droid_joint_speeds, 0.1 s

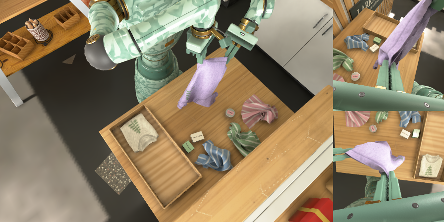R joints 124 29 -85 102 -113 120 15, 450 -93 436, 14 5 -99, 34 -94 0, 4. L joints 88 41 -67 113 -106 71 -26, 480 26 356, 18 -72 -67, -97 -23 -1, 3. Torso joints 306. Base. Camera 699 -430 1011, -28 20 -94, 61 79 -1

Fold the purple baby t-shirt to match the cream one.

[-0.05, 0.16, 0.03, 0.10, 0.11, -0.17, -0.58, 0.99, 0.18, -0.07, -0.07, -0.10, 0.06, 0.25, -0.14, 0.97, 0.000, 0.000, 0.000, 0.00]
